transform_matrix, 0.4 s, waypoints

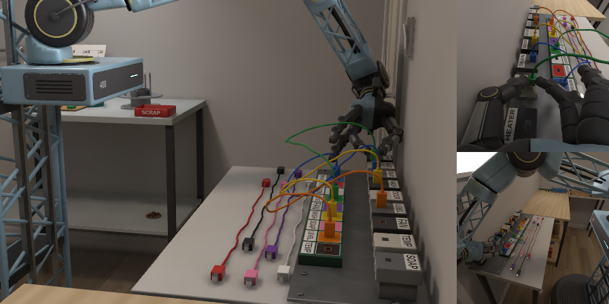R 771 128 94, 1 -87 -50, -100 0 -1, 12, tips 0 -20 175, 30 94 176, 0 15 178, -30 94 176. Base. Camera 673 -1274 394, -17 96 -22, 98 18 0
matrix: -0.007 -1.000 0.007 0.771 -0.500 -0.002 -0.866 0.128 0.866 -0.009 -0.500 0.094; gripper: 0.012; thumb: 0.000 -0.020 0.175; index: 0.030 0.094 0.176; middle: 0.000 0.015 0.178; ring: -0.030 0.094 0.176
base: 0.000 0.000 0.000

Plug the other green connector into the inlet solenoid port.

matrix: -0.010 -1.000 0.005 0.773 -0.504 0.001 -0.864 0.127 0.863 -0.011 -0.504 0.087; gripper: 0.000; thumb: 0.000 -0.003 0.168; middle: 0.000 -0.013 0.164; ring: -0.030 0.095 0.176
